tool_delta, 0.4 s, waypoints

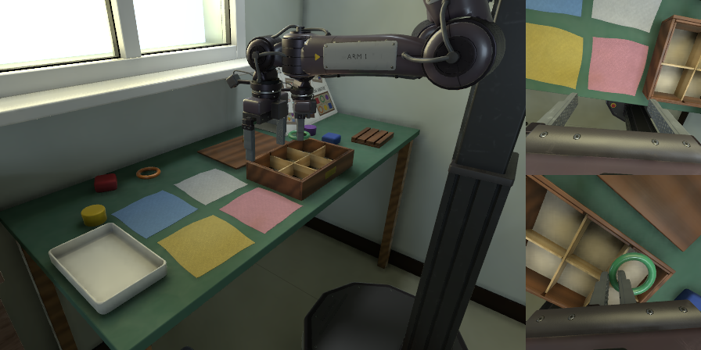R 117 380 1033, 1 100 1, 2 -1 100, 14. L 7 302 744, 0 100 0, 59 0 81, 110. Base. Camera 482, 0 45 89, 100 0 0

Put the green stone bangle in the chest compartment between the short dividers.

R528448526501500489496 L500500500500500500500 B500500500
